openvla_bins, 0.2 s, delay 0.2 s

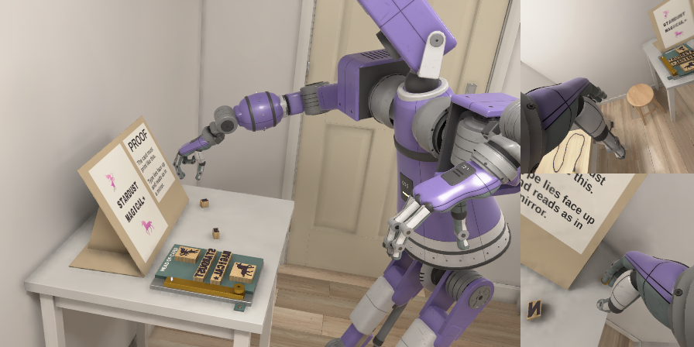R -227 5 1648, -8 91 40, -99 -12 8, 35, tips 15 22 125, 24 72 125, 6 72 126, -10 40 66. L 251 105 765, -8 91 40, 99 1 17, 96, tips 15 12 123, 21 -106 124, 4 -106 125, -13 -107 122. Base. Camera 747, 8 -91 -40

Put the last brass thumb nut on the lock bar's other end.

114 130 131 128 127 128 93 128 128 128 128 128 128 128 128 128 128 128 128 128 128 128 128 128 128 255 128 128 128 128 128 128 128 128 128 128 128 128 128 128 128
